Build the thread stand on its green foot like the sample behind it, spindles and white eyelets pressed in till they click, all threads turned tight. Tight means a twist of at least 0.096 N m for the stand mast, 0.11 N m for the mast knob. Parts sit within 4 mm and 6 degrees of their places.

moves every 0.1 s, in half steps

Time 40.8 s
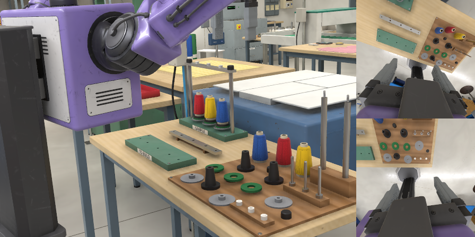C515 R530524527500600500564500423094e534484444 L510522628500600500564500423094e429465604

R498454501e504446499 L500454500e500442503
R498470501 L500470500
hold
hold
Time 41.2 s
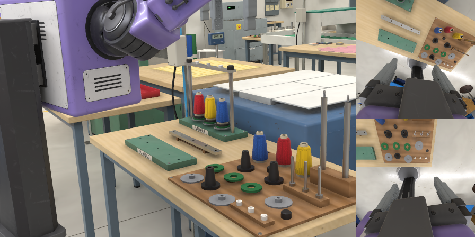C515 R530520527500600500564500423094e534478444 L510518628500600500564500423094e429458605

hold
hold
R510510481500504500500 L472510500
R524524460500510500500 L442524501
R540542432500518500500 L403540504
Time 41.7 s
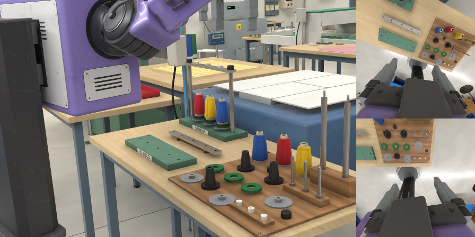C515 R531521525500600500563500422094e534479442 L507519628500600500564500423094e427457605

R550554413500522500500 L376550503
R557564399500526500500 L358556502
R561570394499526498500 L350560503e364486523
R562572393499528498500 L349562504e363498521
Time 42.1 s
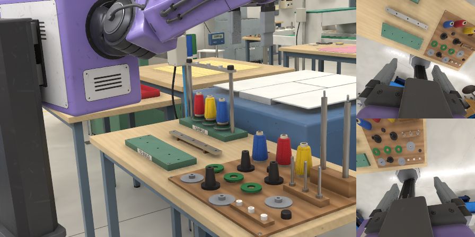C515 R539529512499600501553501415094e533493430 L488526629501600500564500423094e409453607

R562572393499528498500 L350562506e365508517
R559568398497526500500e462636443 L359560504e369520519
R555562406497524500500 L366556500e358566554
R553558410497524500500 L373552500e344628591
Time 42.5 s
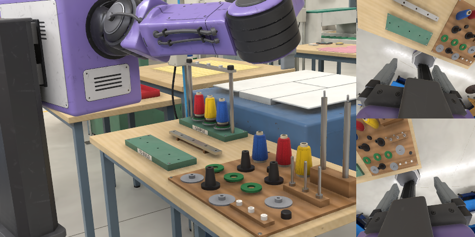C515 R548539497499600501542501409094e528514420 L467535629501600500564500423094e389455611

R552556411497524500500e445582465 L376552503e335698611
R550556416499524498500e445572467 L380552508e347750604
R545550422499520498500e449554472 L392548510e377758574
R538542433499516498500e457538478 L409540509e413736539
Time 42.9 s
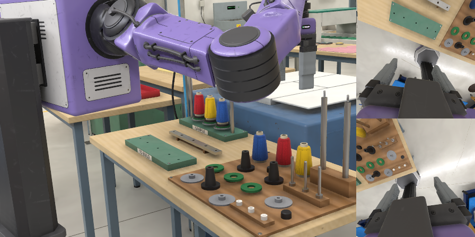C515 R555548485500600501531501405094e520526415 L449543629501600499563499423094e365486626

R528528452497512500500 L439526508
L465514505
hold
hold
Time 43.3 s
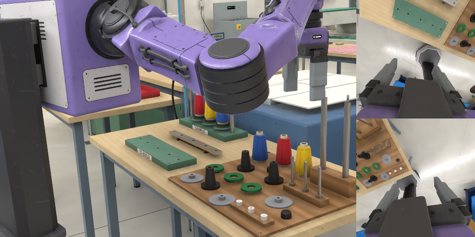C515 R559551479500600500526500403094e517528414 L442546630501600500564499423094e359507628

hold
hold
R499500498
B498500506
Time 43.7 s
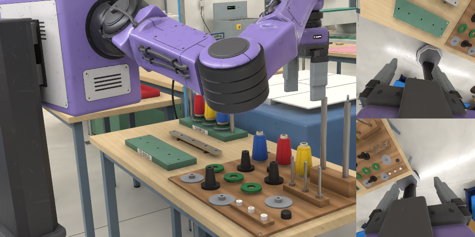C515 R559551479500600500526500403094e517528413 L442546630500600500564500423094e359507628

B493500516
B488500529
R496498501 L494500499 B483499541
B479499553
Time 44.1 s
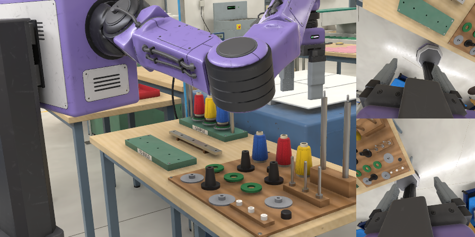C515 R558552485499600500532500405094e520528417 L431546628500600500569500428094e348507621

R498498501 L494500499 B474499562
B471498569
R500500500500498500500 B468498577
L497498497 B466497583
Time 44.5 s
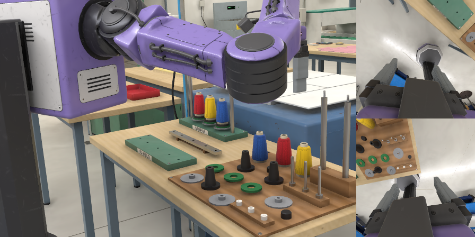C515 R552551503500600500549500413094e528528429 L400546620500600500581500442094e321507597

R498498501 B464497584
B464497585
B465497584
B466497582
